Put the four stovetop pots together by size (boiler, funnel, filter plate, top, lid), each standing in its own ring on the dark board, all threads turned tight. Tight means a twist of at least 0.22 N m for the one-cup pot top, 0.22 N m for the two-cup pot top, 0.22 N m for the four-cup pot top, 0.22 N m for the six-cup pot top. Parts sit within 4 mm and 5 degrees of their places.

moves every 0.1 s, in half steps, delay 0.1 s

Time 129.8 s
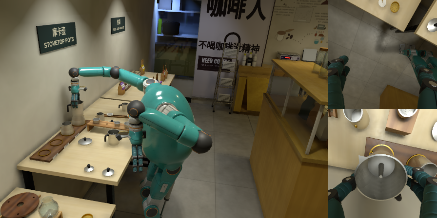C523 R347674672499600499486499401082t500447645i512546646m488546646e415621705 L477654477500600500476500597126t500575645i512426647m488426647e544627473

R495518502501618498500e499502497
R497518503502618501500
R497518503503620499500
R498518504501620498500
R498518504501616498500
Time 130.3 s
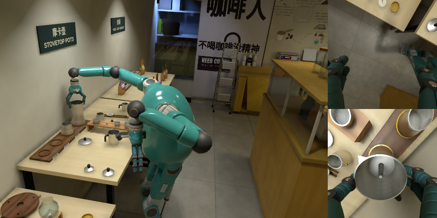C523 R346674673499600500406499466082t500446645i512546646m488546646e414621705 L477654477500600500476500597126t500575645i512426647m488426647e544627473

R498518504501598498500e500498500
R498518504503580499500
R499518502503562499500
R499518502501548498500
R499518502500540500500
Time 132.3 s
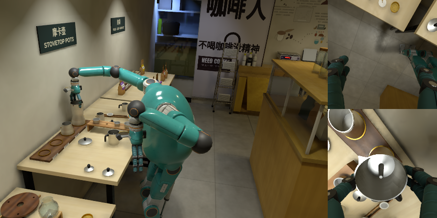C523 R347675673499600500437500578082t500447645i512546646m488546646e415620706 L477654477500600500476500597126t500575645i512426647m488426647e544627473

hold
R498502499
hold
L500500500
Rt500515500i500489500m500489500
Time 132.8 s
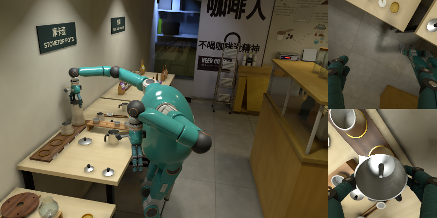C523 R346674673499600500428499570083t500447645i512547646m488547646e415620706 L477654477500600500476500597126t500575645i512426647m488426647e544628473

R498500499t500499500i500499500m500499500
R500498500t500498500i500501500m500501500
Rt500497500i500503500m500503500
Rt500497500i500504500m500504500
Rt500494500i500509500m500509500
Ri500509500m500510500
Rt500498501m500507500
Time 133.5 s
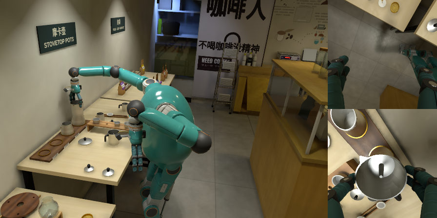C523 R346674673498600500428499569095t500441645i512553647m488553647e415620706 L477654477500600500476500597126t500575645i512426647m488426647e544628473

hold
R500502500500498500500
Rt500501500
R500498500
R500488500
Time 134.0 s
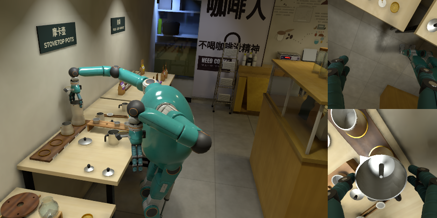C523 R346674673498600499427499569101t500440645i512558646m488558647e415620706 L477654477500600500476500597126t500575645i512426647m488426647e544628473

R500476500
R498472499
R500476500
R500486500
L500500500
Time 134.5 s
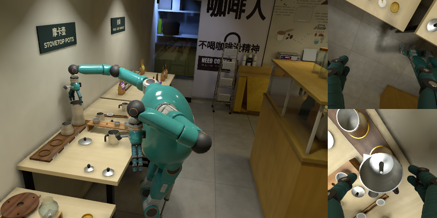C523 R346668673498600499427499569100t500440645i512558646m488558647e415618705 L477654477500600500476500597126t500575645i512426647m488426647e544628473

hold
hold
R521486511 Lt500494500i500506500m500506500
R544468524 Lt500488500i500512500m500512500
R568460538e554472561 Lt500488500i500512500m500512500
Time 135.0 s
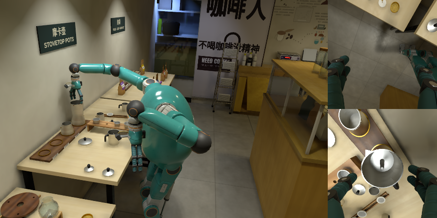C523 R351664676498600500427499569100t500440645i512558646m488558647e418616710 L477654477500600500476500597121t500570646i512432647m488432647e544628473

R587464546e566470568 Lt500490500i500511500m500511500
R596466550 Lt500493500i500511500m500511500
R596472550500500496500 Lt500494500i500511500m500511500
R596476550 Lt500495500i500511500m500511500
R596482550 Lt500494500i500511500m500511500
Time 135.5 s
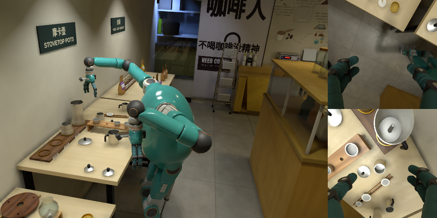C523 R375656689499600500427499569100t500440645i512558646m488558647e439610728 L477654477500600500476500597091t500557646i512449647m488449647e544627473

R598486551 Lt500493500i500511500m500511500
R600490552 Lt500492500i500510500m500510500
R600494552501500498500 Lt500491500i500505500m500505500
R598496551 Lt500491500i500504500m500504500
R597500553e609498519 Lt500491500
